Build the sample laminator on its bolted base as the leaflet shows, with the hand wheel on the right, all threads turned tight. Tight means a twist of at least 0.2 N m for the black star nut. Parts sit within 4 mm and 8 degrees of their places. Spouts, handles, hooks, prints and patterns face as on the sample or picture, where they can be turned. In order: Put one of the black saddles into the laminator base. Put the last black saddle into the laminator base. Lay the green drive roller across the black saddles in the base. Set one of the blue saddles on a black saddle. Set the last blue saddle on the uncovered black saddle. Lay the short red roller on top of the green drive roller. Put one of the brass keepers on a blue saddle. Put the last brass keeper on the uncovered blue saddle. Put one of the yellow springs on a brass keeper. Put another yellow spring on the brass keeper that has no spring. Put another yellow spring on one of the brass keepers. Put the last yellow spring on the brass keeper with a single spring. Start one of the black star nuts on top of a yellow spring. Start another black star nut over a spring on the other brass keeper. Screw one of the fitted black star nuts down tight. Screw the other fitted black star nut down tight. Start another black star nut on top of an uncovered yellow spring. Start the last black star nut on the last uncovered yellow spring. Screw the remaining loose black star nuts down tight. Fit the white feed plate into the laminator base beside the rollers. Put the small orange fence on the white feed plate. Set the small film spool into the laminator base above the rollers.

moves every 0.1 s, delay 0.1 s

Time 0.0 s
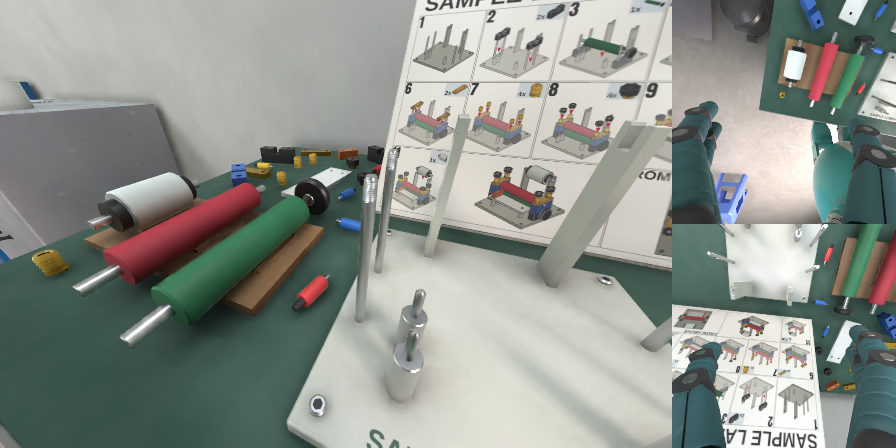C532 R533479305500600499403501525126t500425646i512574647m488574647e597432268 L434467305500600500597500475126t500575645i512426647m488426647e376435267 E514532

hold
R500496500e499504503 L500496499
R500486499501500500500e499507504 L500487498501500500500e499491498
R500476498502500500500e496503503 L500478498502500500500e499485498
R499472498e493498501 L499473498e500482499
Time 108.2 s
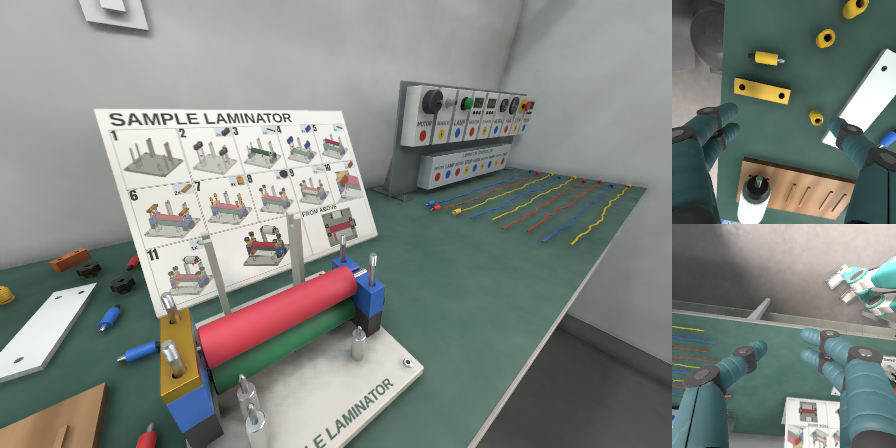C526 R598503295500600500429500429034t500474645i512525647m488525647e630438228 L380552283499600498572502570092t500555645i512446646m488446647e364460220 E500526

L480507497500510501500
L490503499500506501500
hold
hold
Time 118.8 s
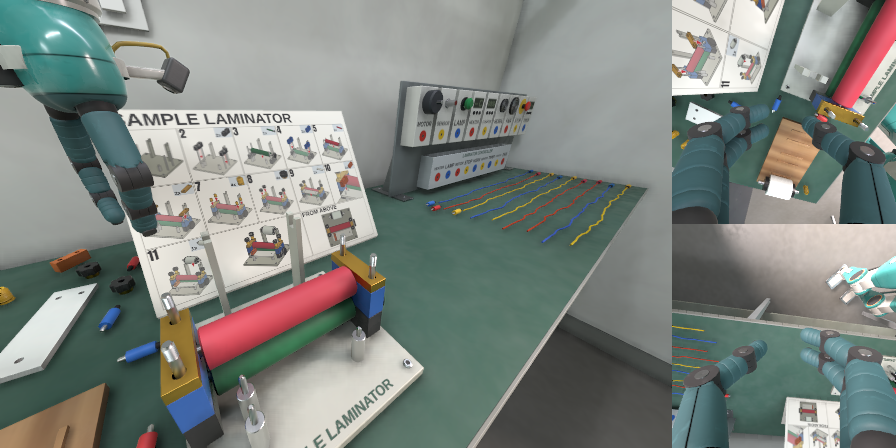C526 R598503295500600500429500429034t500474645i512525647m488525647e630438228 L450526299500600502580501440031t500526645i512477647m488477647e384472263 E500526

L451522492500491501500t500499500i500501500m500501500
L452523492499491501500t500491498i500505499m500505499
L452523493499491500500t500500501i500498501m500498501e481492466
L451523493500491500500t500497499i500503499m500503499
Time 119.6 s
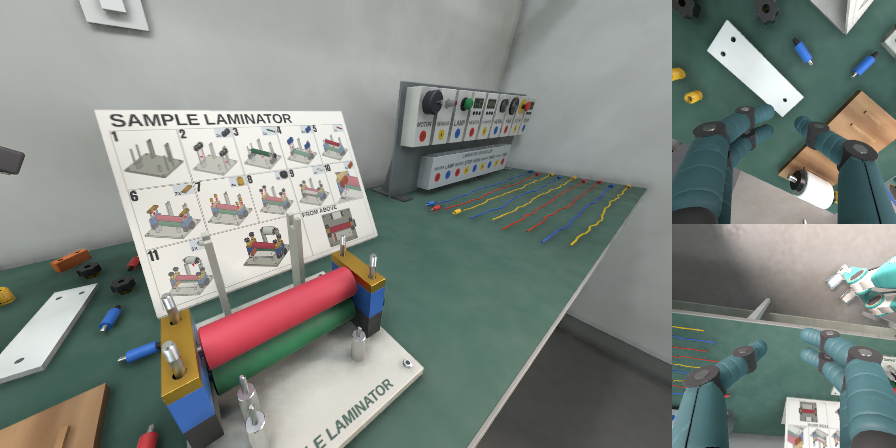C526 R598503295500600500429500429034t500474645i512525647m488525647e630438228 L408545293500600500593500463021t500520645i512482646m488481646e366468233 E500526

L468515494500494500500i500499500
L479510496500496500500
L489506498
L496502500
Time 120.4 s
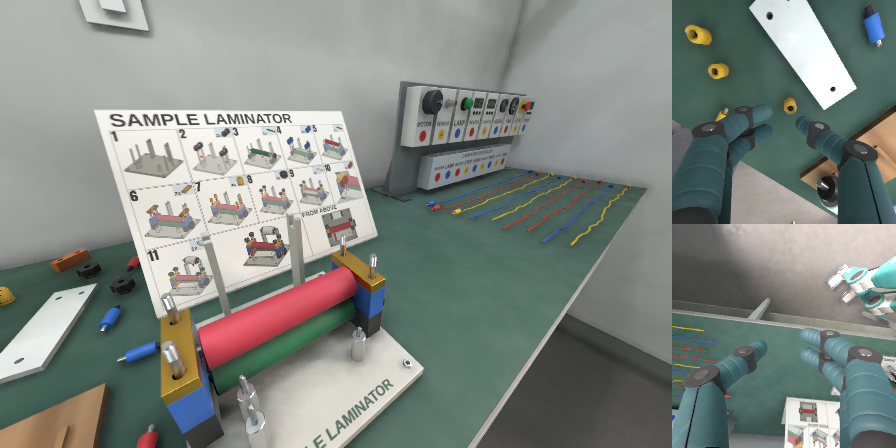C526 R598503295500600500429500429034t500474645i512525647m488525647e630437228 L392552290500600500596500472023t500521645i512480647m488481647e364466227 E500526

L506516498
L507523497
L505525498
L503520499500500499500
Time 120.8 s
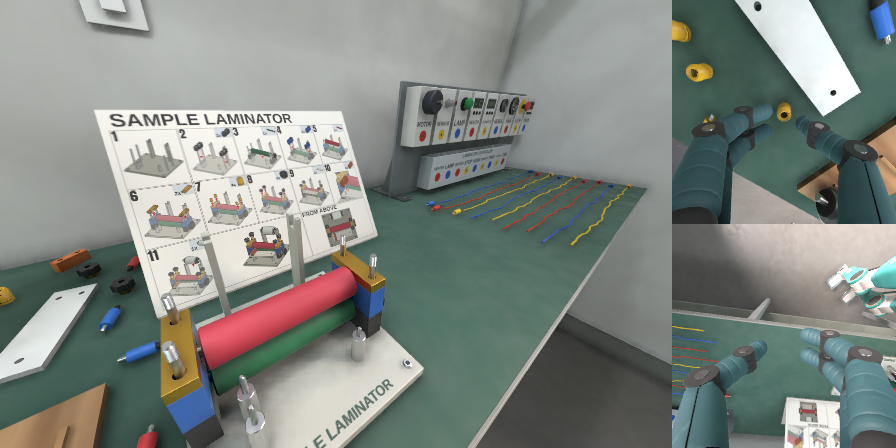C526 R598503295500600500429500429034t500474645i512525647m488525647e630437228 L395560289500600500596500472023t500521645i512480647m488481647e364469228 E500526

L501512499t500496500i500505500m500505500
L500505500500500500500
L500502500t500495500i500505500m500506500
L500501500t500495500i500506500m500506500
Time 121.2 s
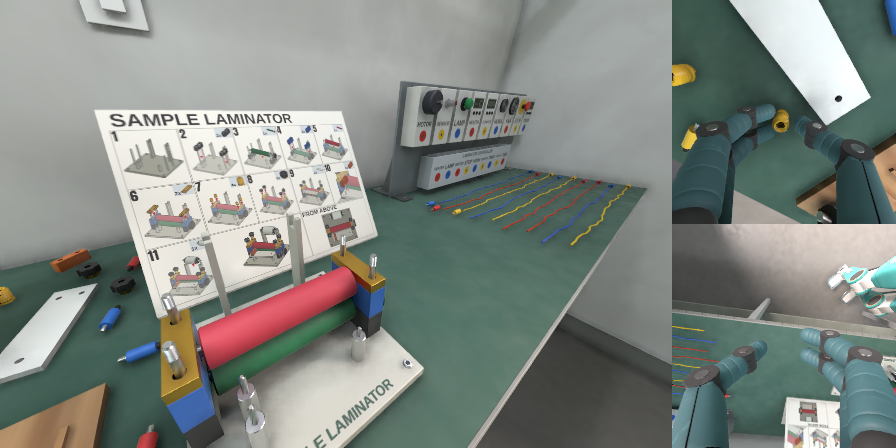C526 R598503295500600500429500429034t500474645i512525647m488525647e630437228 L395564289500600500596500472016t500518645i512484647m488484647e365473230 E500526

Lt500496500i500505500m500506500
Lt500495500i500506500m500506500
Lt500501500i500506500m500501500
L500499500t500501500i500506500m500500499
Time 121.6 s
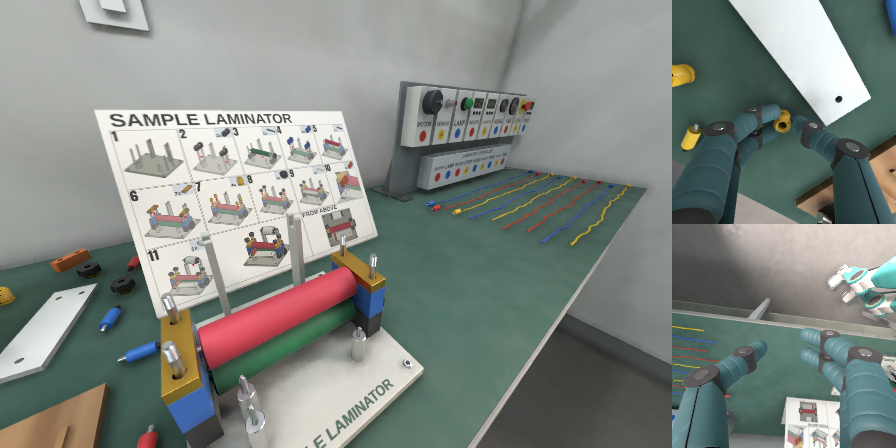C526 R598503295500600500429500429034t500474645i512525647m488525647e630437228 L395565289500600500596500472009t500514646i512489647m488488648e365473230 E500526

L504497500t500495498i500503498m500506498
L511492501t500488496i500505497m500509497
L521484503500499500500t500488495
L530477504t500489496m500508497e504495511
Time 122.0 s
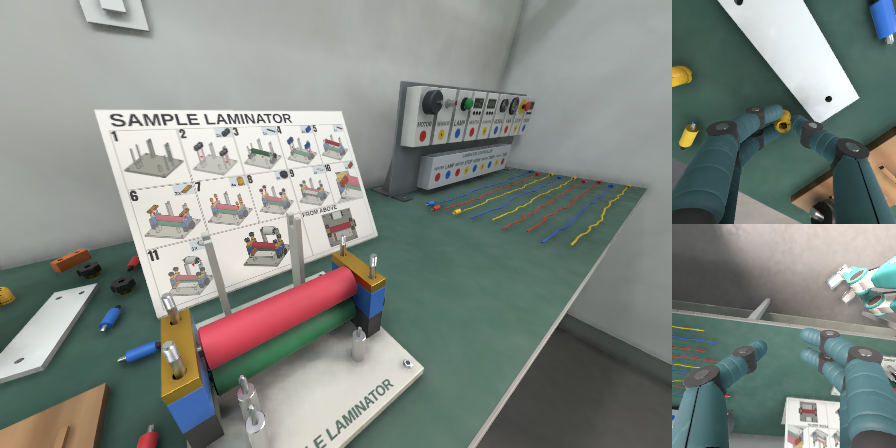C526 R598503295500600500429500429034t500474645i512525647m488525647e630437228 L398562289500600500596500472006t500514646i512491647m488489647e365473230 E500526

L538471505500499500500t500491496i500506497m500509496
L543468505500499499500
L545467505500499499500
L545467505500498500500
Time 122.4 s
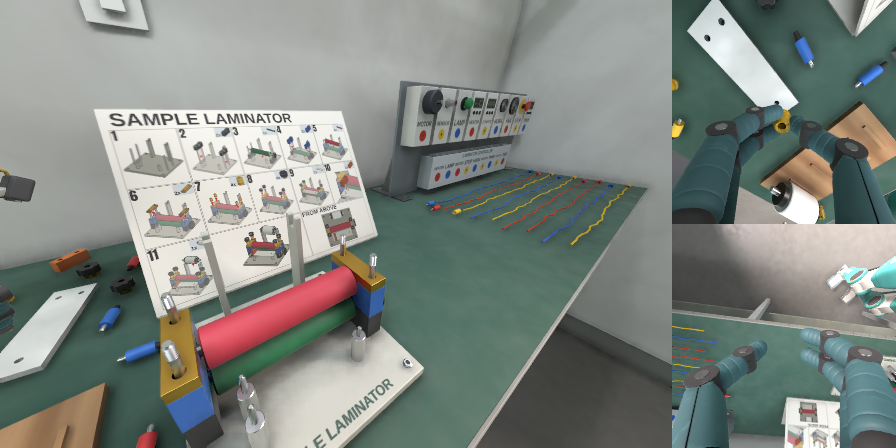C526 R598503295500600500429500429034t500474645i512525647m488525647e630437228 L415549291500600500597500474006t500513645i512491646m488489647e367471236 E500526

L545466505
L545466505500499499500
L545466506500499499500
L545468505500499500500e523495534
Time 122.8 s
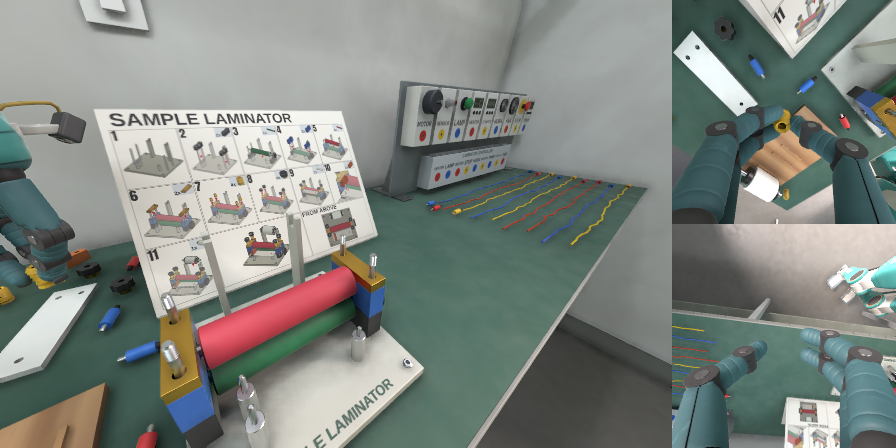C526 R598503295500600500429500429034t500474645i512525647m488525647e630437228 L434534293500600501597500476006t500513645i512491646m488489647e373472247 E500526

L546471505500499500500
L547475505500498499500
L549485506
L551494505
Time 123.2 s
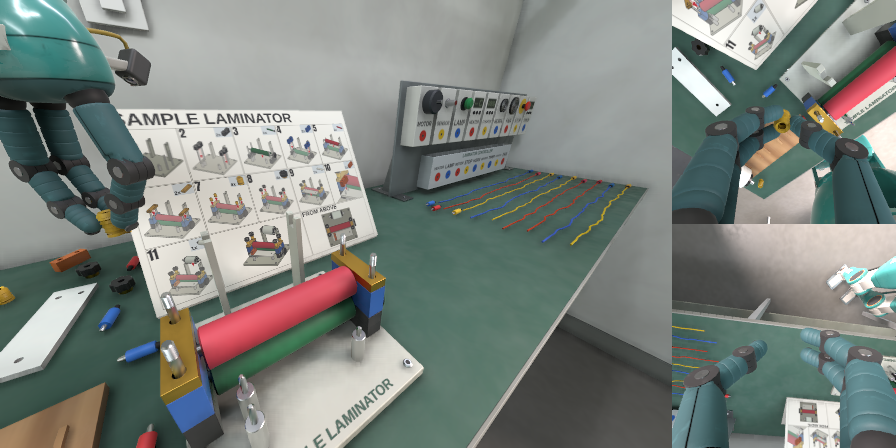C526 R598503295500600500429500429034t500474645i512525647m488525647e630437228 L455522295501600501598500478006t500513645i512491646m488489647e384470262 E500526

L553503505500499500500
L555507506i500505498
L555510506501499499500
L554510505501498499500t500490496m500510496
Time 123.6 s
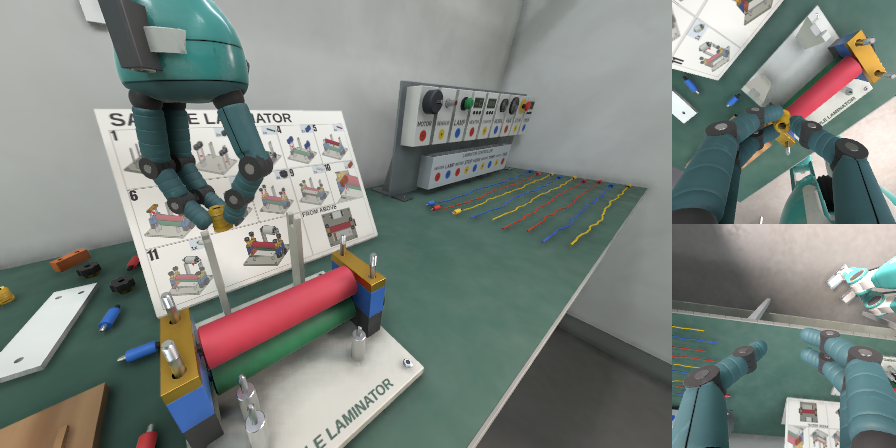C526 R598503295500600500429500429034t500474645i512525647m488525647e630437228 L478524298500600501598500479006t500513645i512491646m488489647e403473277 E500526

L554510505t500491496m500509496
L554509505500499500500
L549508505m500510496
L542508504501499499500t500489496i500506498m500511496
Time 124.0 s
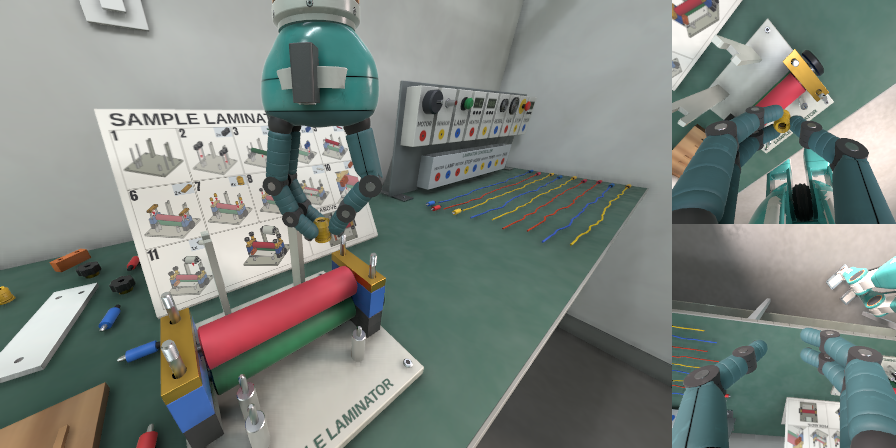C526 R598503295500600500429500429034t500474645i512525647m488525647e630437228 L501528300500600501598500481006t500513645i512491646m488489647e425476285 E500526

L529505503501499499500t500490496i500505498m500510496
L517503502t500491496
L507501501t500491497
hold
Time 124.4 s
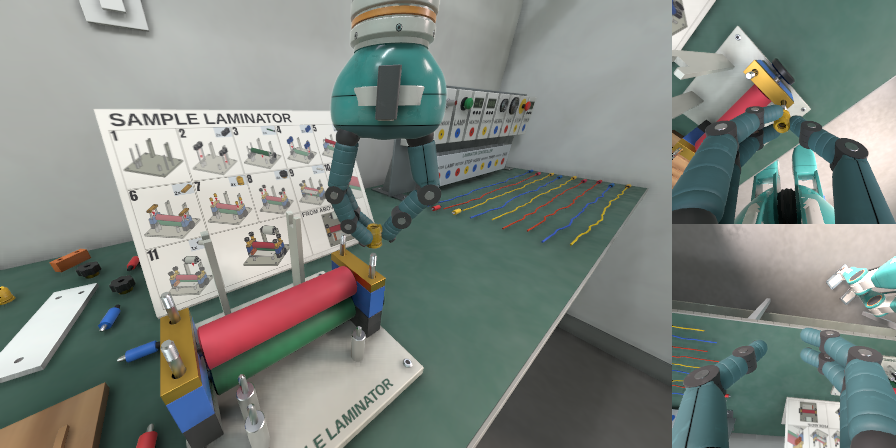C526 R598503295500600500429500429034t500474645i512525647m488525647e630437228 L513530301501600501598500482006t500513645i512491646m488489647e438477287 E500526

L500500500
hold
hold
L500503500
L499506500
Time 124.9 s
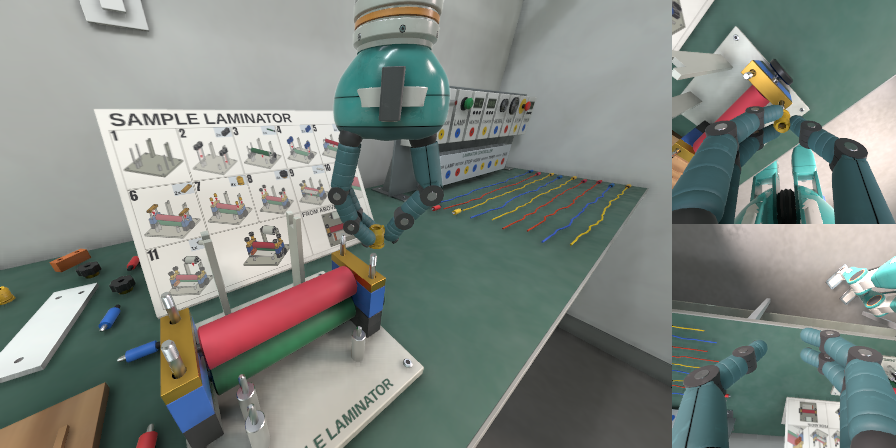C526 R598503295500600500429500429034t500474645i512525647m488525647e630437228 L513530301501600502598499482006t500513646i512491646m488489647e439477287 E500526

L499510500499500501500
L499512500
L500512500
L500511500
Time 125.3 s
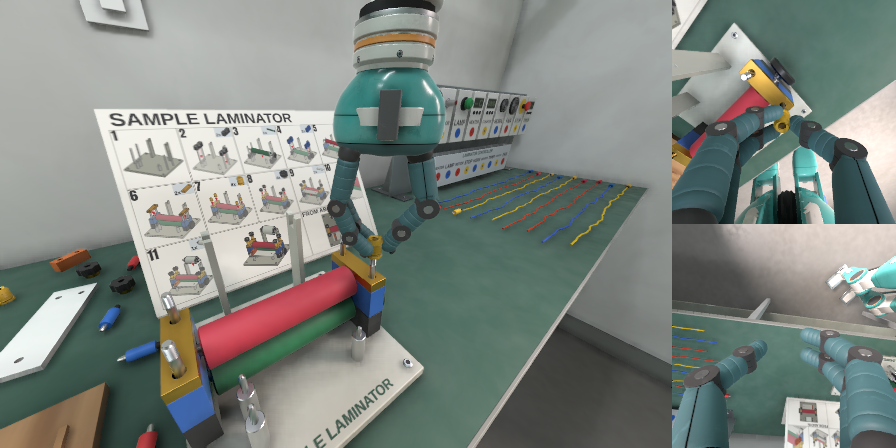C526 R598503295500600500429500429034t500474645i512525647m488525647e630438228 L513534301500600501598500482006t500513646i512491646m488489647e439479287 E500526

L500509499
L500507499
Lt500490496
Lt500489495i500506498m500511495
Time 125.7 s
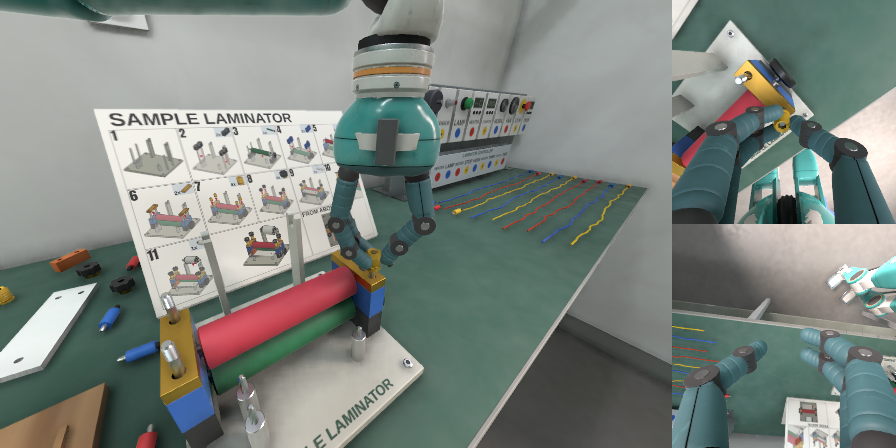C526 R598503295500600500429500429034t500474645i512525647m488525647e630437228 L513538301500600501598500482006t500513646i512491646m488490647e439481287 E500526

L500500499t500488495i500507498m500512495
Lt500487494i500507497
Li500508497m500513495
L500501499
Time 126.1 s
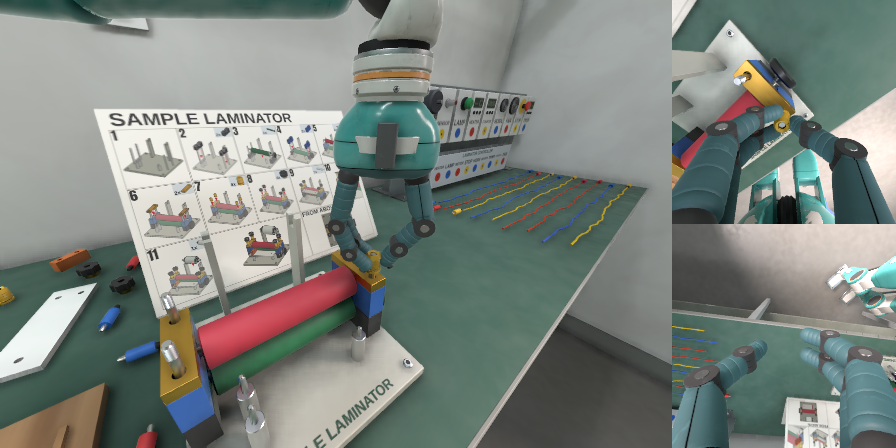C526 R598503295500600500429500429034t500474645i512525647m488525647e630438228 L513538301500600501598500482005t500513645i512491647m488490647e439481287 E500526

L500503499
L500505499
L500507499
L499506499
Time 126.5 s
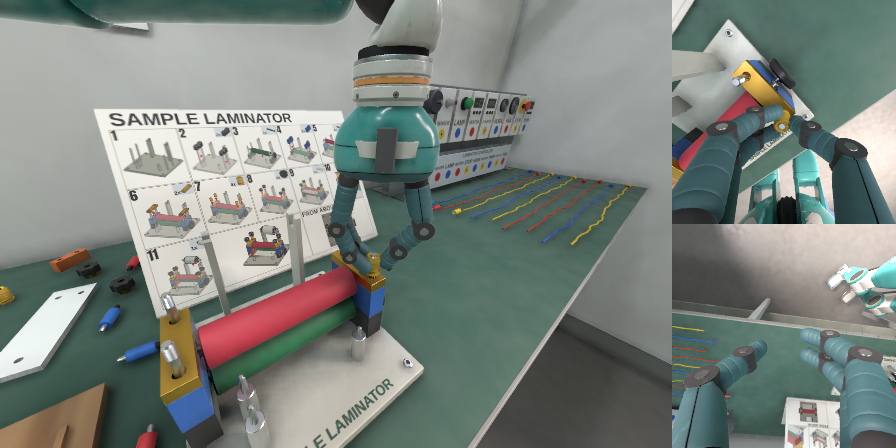C526 R598503295500600500429500429034t500474645i512525647m488525647e630437228 L513539301500600501598500482005t500513645i512491647m488490647e439482287 E500526

L499504499t500491496i500505498m500510496
L500503499t500497499i500502499m500503499
L500503499t500501500i500499500m500499500
Lt500502500i500498500m500498500
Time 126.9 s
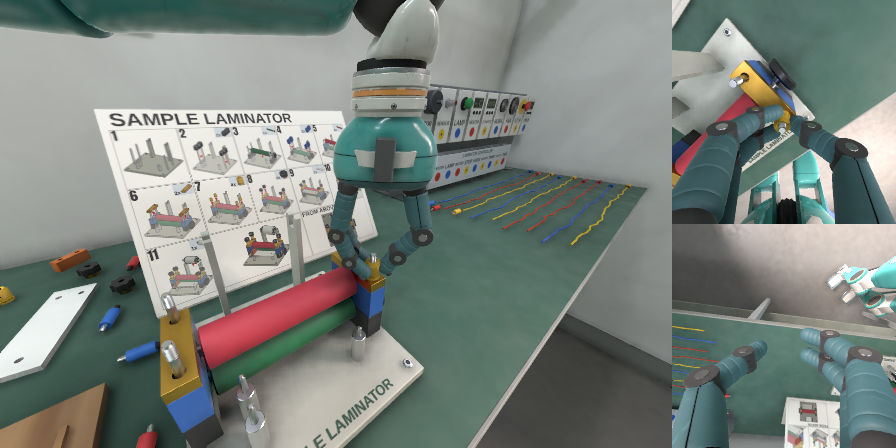C526 R598503295500600500429500429034t500474645i512525647m488525647e630437228 L513541301500600501598500482006t500513645i512491646m488490647e439483287 E500526

Lt500503500i500496500m500497500
Lt500504500i500495500m500496500
Lt500507500i500490501m500491500
Lt500504500i500490500m500493500
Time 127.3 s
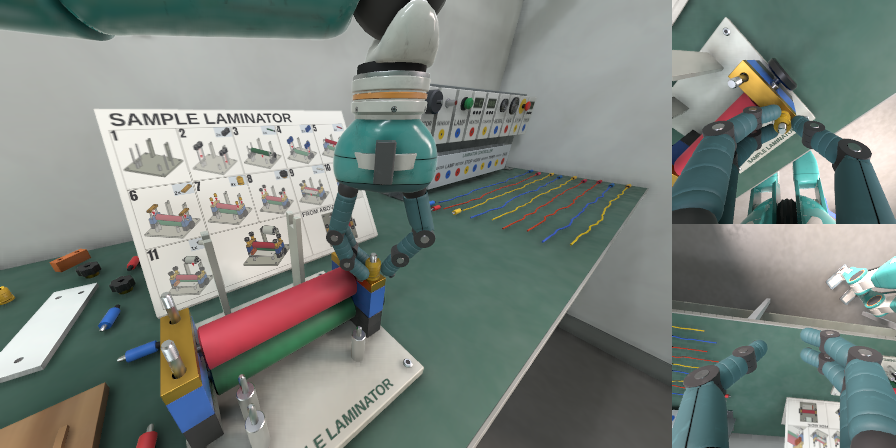C526 R598503295500600499429500429034t500474645i512525647m488525647e630437228 L513541301500600501598500482012t500516645i512488646m488487647e439483287 E500526

L500497500t500502500i500495500m500496500
L500492500i500499500
L497484500
L492477501500499500500i500500501
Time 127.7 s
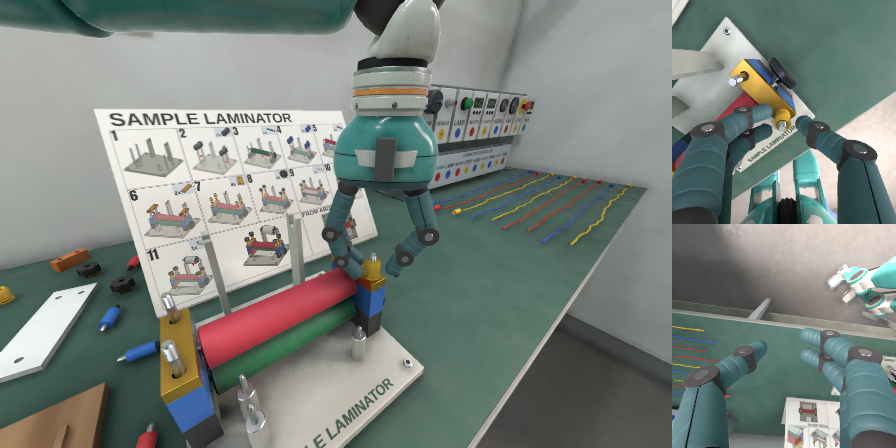C526 R598503295500600500429500429034t500474645i512525647m488525647e630437228 L513540301500600501598500482023t500520646i512480647m488481647e439482287 E500526

L483475502500496500500i500499500
L472476501500494500500
L461479502500493500500
L453484503499492501500
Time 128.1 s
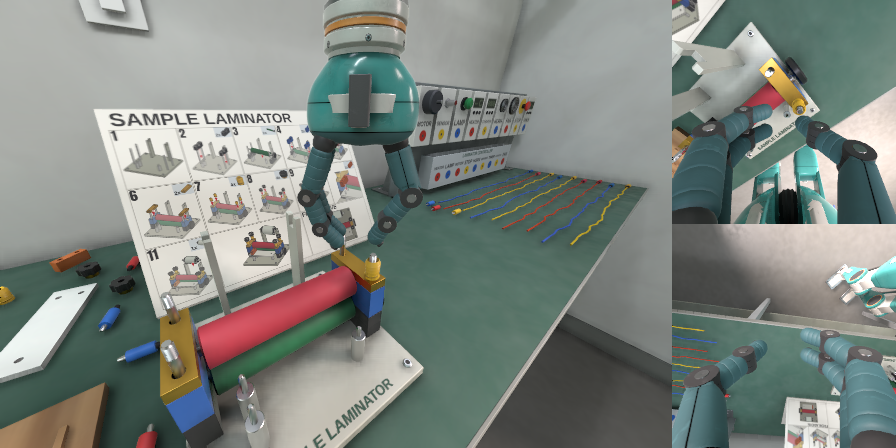C526 R598503295500600500429500429034t500474645i512525647m488525647e630438228 L505530301500600501599500487023t500520646i512480647m488481647e432477286 E500526

L449487503499491501500
L447488502499490500500
L447488502500490500500i500501500
L447488503500490501500
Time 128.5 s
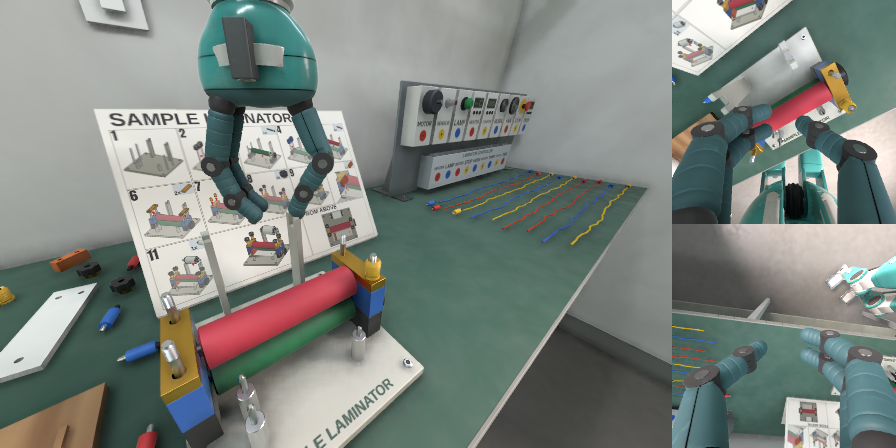C526 R598503295500600500429500429034t500474645i512525647m488525647e630438228 L484523302500600501600500500023t500520646i512480647m488481647e412473281 E500526

L448488502499490501500
L448488502499490500500
L448489503500491500500
L448492503500491501500e467488471
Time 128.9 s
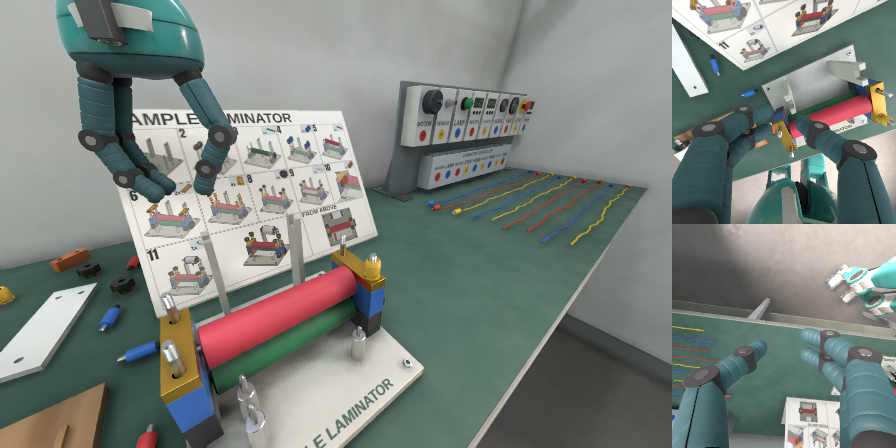C526 R598503295500600500429500429034t500474645i512525647m488525647e630438228 L461518303500600500599500515023t500520646i512480647m488481647e394470271 E500526

L449499502500490501500
L451507502500490500500
L452515502500491500500
L452522502500491500500
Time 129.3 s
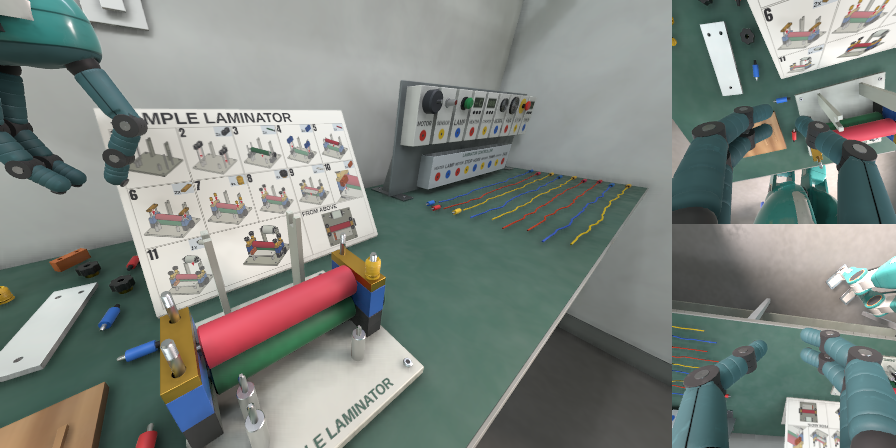C526 R598503295500600500429500429034t500474645i512525647m488525647e630438228 L439517304500600500595500530023t500520646i512481647m488481647e380466258 E500526

L452526502500490501500
L452526502500490501500
L453526502500490501500
L453526502500490500500
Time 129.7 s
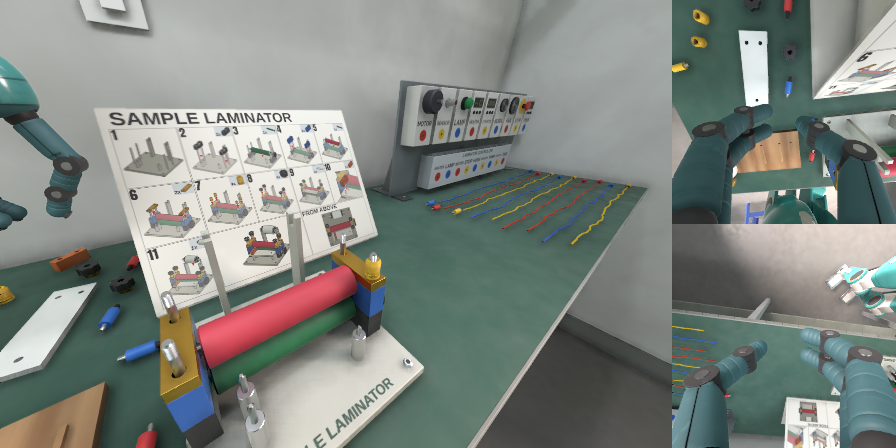C526 R598503295500600500429500429034t500474645i512525647m488525647e630438228 L418527305500600500590500543023t500520646i512481647m488481647e372468246 E500526

L453526501500490500500
L452526501500491500500
L452526501500491501500
L453526501500490501500
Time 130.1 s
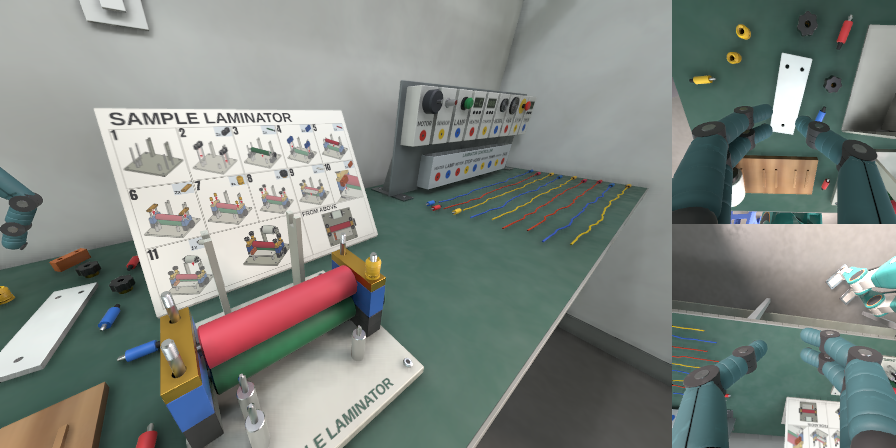C526 R598503295500600500429500429034t500474645i512525647m488525647e630438228 L398539306500600500583500556023t500520646i512481647m488481647e368469239 E500526

L457524501500491500500
L463521501500493500500
L473515501500495501500
L483510501500496501500
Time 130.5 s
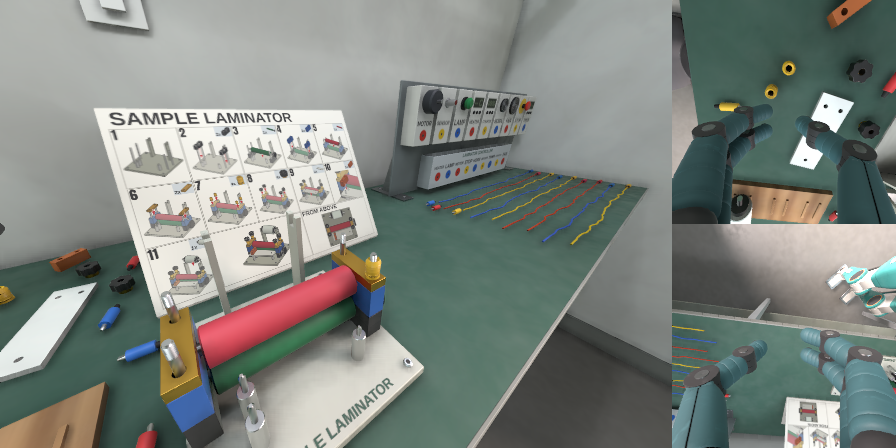C526 R598503295500600500429500429034t500474645i512525647m488525647e631438228 L379549307501600499575500566023t500520646i512481647m488481647e367472236 E500526

L491505500
hold
hold
hold
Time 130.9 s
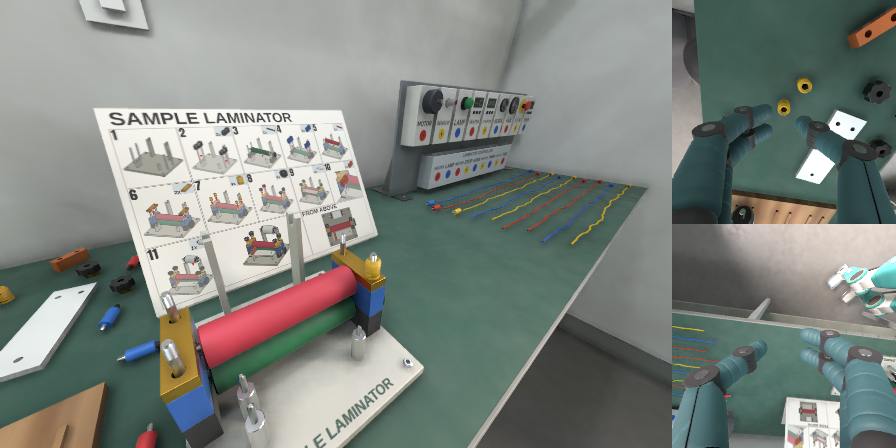C526 R598503295500600500429500429034t500474645i512525647m488525647e630438228 L374552307500600499572501569023t500520646i512481647m488481647e367473236 E500526

hold
hold
L500500501e501496501
hold
hold
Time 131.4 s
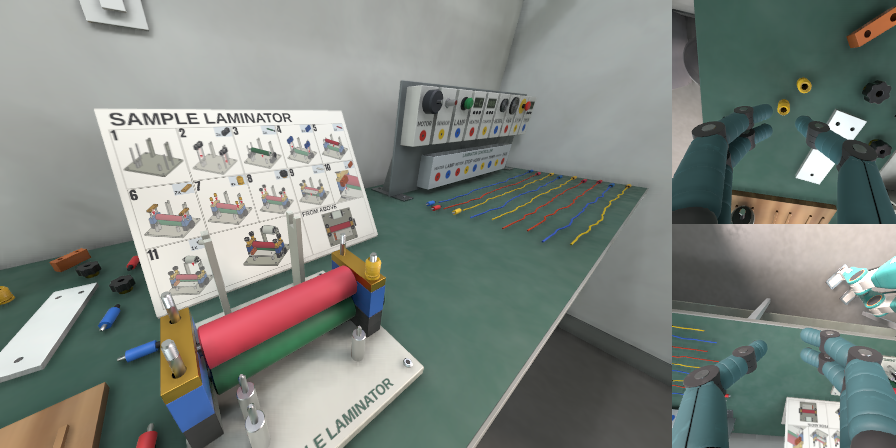C526 R598503295500600500429500429034t500474645i512525647m488525647e630438228 L374552307500600499572501569023t500520646i512481647m488481647e367473236 E500526

L501501500
hold
hold
L501505500501500500500
L502512499
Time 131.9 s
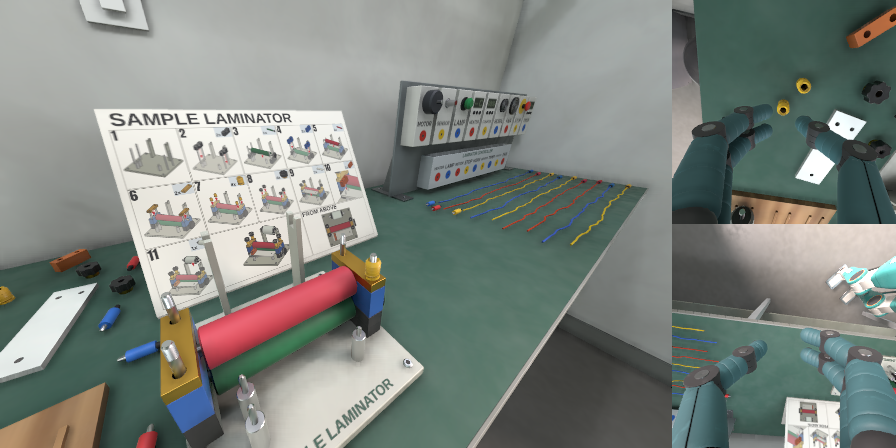C526 R598503295500600500429500429034t500474645i512525647m488525647e630437228 L374552307500600499572501569023t500520646i512481647m488481647e367473236 E500526

L502520499
L502525499
L502523499
L501514499501500499500t500498500i500502500m500503500
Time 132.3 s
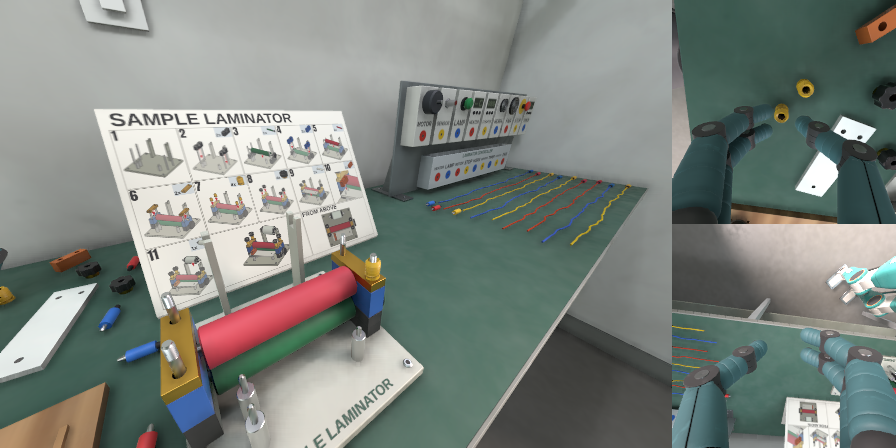C526 R598503295500600500429500429034t500474645i512525647m488525647e630438228 L375560307500600500572500569023t500520646i512481647m488481647e367476237 E500526

L500507499t500495500i500505500m500506500
L500503500500500500500t500495500i500505500
Lt500495500i500505500m500506500
Lt500495500i500505500m500506500
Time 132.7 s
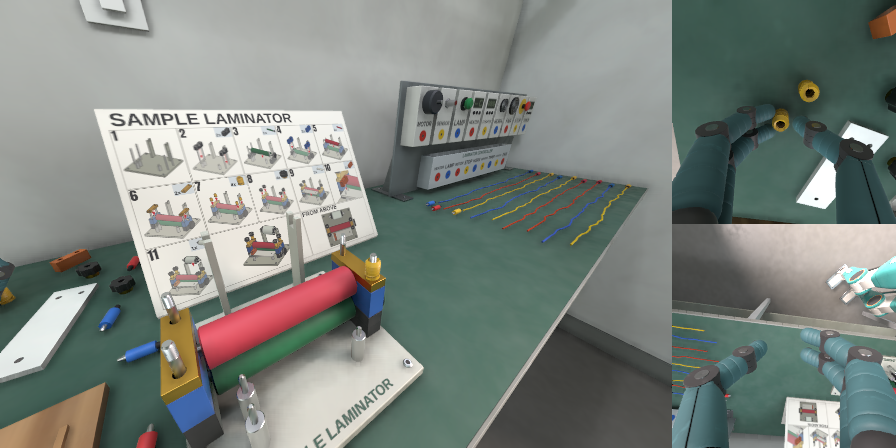C526 R598503295500600500429500429034t500474645i512525647m488525647e630438228 L375564307501600500572499569015t500517646i512484647m488485647e367478238 E500526

Lt500495500i500505500m500506500
Lt500499500i500505500m500506500
Lt500496498i500503498m500504498
L501497500t500491496i500506497m500506497
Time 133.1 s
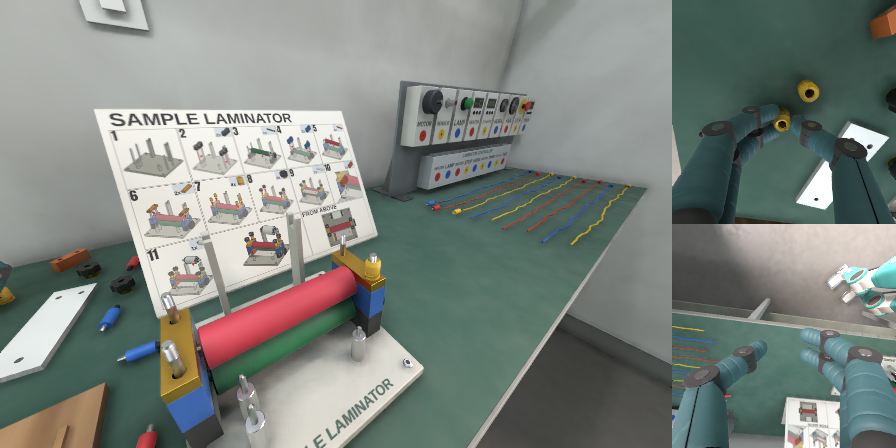C526 R598503295500600500429500429034t500474645i512525647m488525647e630438228 L375564307500600500572499569008t500514646i512488647m488489648e368478238 E500526

L503492500t500486493i500508496m500509495
L511484498t500486494
L523479495500499500500i500509496m500509496
L535478492i500510496
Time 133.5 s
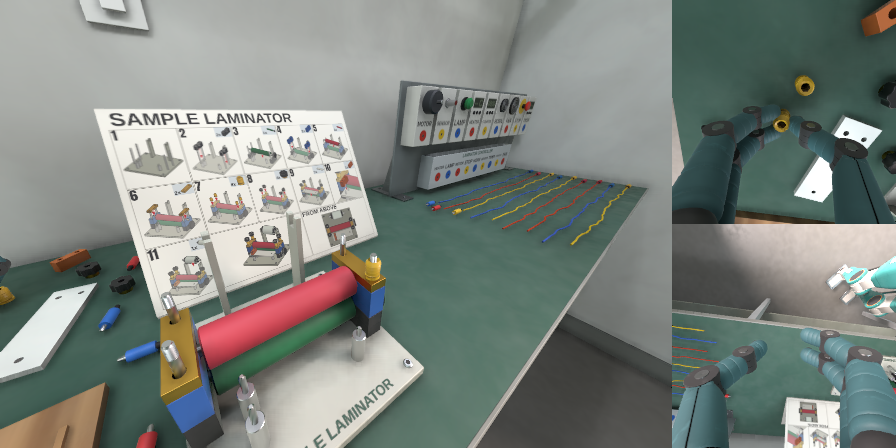C526 R598503295500600500429500429034t500474645i512525647m488525647e630438228 L378561307500600500572499569005t500512645i512488646m488491646e367476237 E500526

L545479491500499500500m500509496
L550479490500498500500
L552480489500498500500
L552480489500498499500
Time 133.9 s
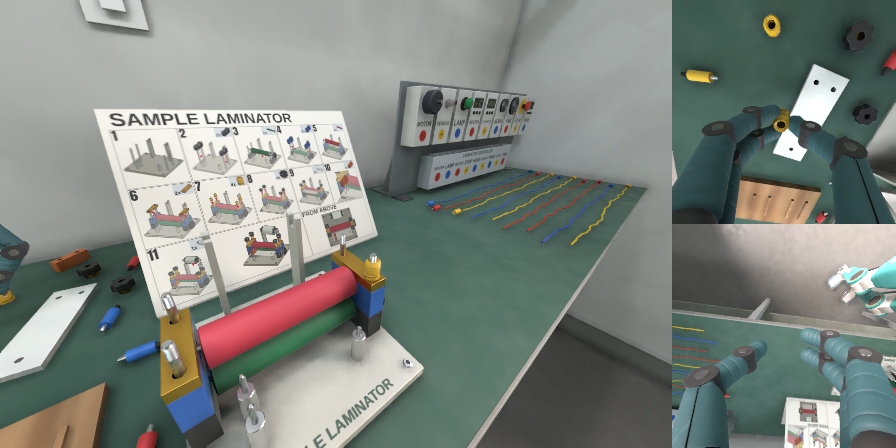C526 R598503295500600500429500429034t500474645i512525647m488525647e630437228 L395551302500600501571500571005t500512645i512488646m488491646e367472236 E500526

L552480489500498499500
L552480489
L552480489500498500500e510499521
L552480489e513499524
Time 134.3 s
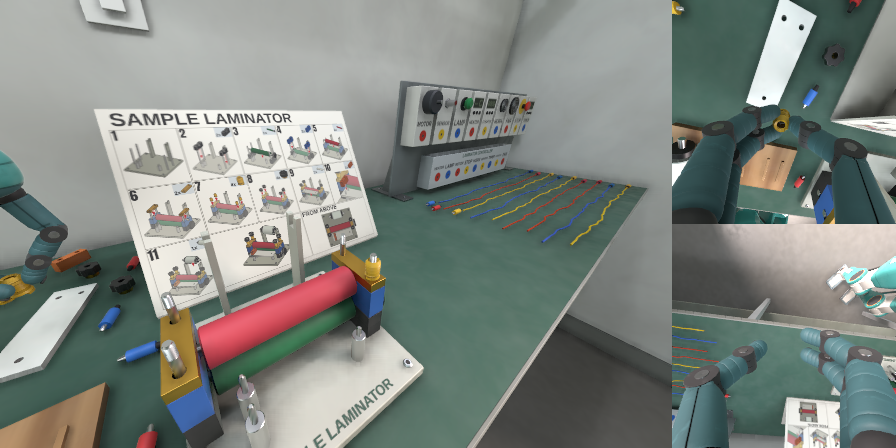C526 R598503295500600500429500429034t500474645i512525647m488525647e630437228 L418542297500600501569499572005t500512645i512488646m488491646e369472241 E500526

L552481489500498499500
L551480489500498499500
L551481489
L551481490500498500500
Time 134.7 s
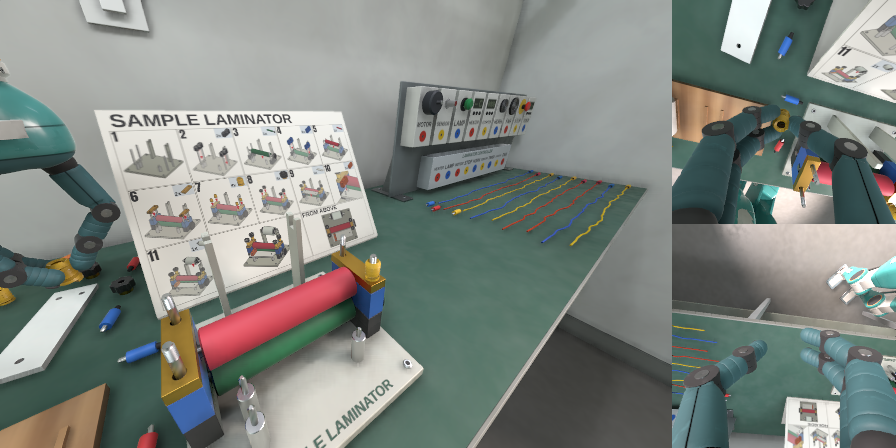C526 R598503295500600500429500429034t500474645i512525647m488525647e630437228 L440534292499600502567499574005t500512645i512488646m488491646e376472253 E500526

L550483489
L542489490
L531497493499499500500
L518504496
